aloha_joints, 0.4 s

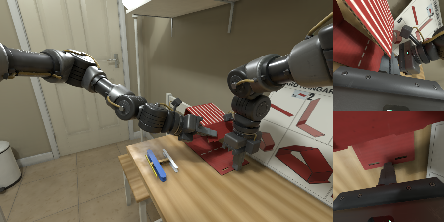R joints 94 1 -118 60 -66 17 86, 618 -84 15, 1 1 -100, 91 -41 0, 0. L joints 80 28 -114 107 12 -39 -55, 614 10 100, 71 -61 -36, -33 -73 60, 2. Torso joints 680. Camera 139 -163 374, 74 56 -37, 61 -79 1
[1.405, 0.497, -1.996, 1.876, 0.201, -0.681, -0.957, 0.02, 1.634, 0.012, -2.066, 1.047, -1.156, 0.296, 1.508, 0.00, 0.680]

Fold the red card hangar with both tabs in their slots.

[1.431, 0.343, -2.070, 1.851, 0.107, -0.917, -1.094, 0.00, 1.617, 0.001, -2.081, 1.020, -1.150, 0.303, 1.495, 0.00, 0.679]
